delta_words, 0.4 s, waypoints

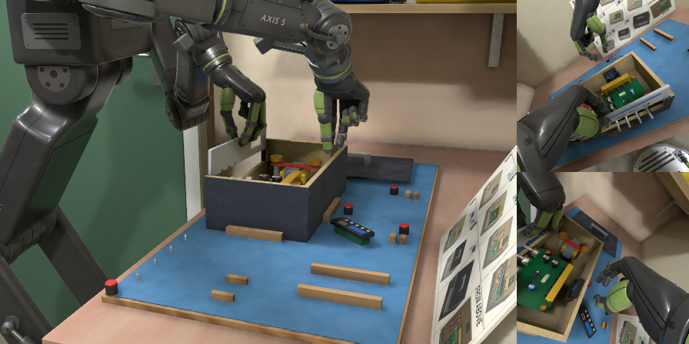R 122 230 934, 0 100 0, 42 0 91, 24, tips 15 28 124, 24 66 126, 7 66 125, -10 40 66, -21 39 60. L -36 249 1046, -7 99 -8, -96 -5 28, 1, tips 15 -38 124, 24 -52 125, 6 -54 125, -10 -43 56, -22 -41 51. Base. Camera 390, 0 29 96, 100 1 0

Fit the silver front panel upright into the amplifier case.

R right 0 open 1t500500500i500500500m500500500r500500500l500500500 L left 1 down 3 tipnear 1 close 1t502485494i498510496m500507497r500500500l501501501 B500500500
